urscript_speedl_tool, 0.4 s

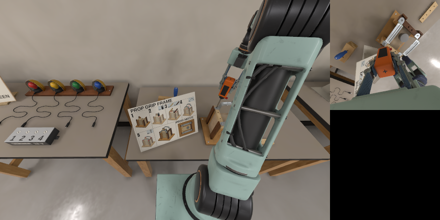R 329 404 496, -8 99 -9, 79 1 -61, 41. Base. Head 0 50. Camera 1501, 0 77 64, 100 0 0

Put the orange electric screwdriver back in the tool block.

speedl(in_tool([-0.001, -0.001, -0.011, -0.02, 0.00, -0.12]), a=5)
rq_move(197)
set_base([0.000, 0.000, 0.000])
set_head([0.00, 0.00])
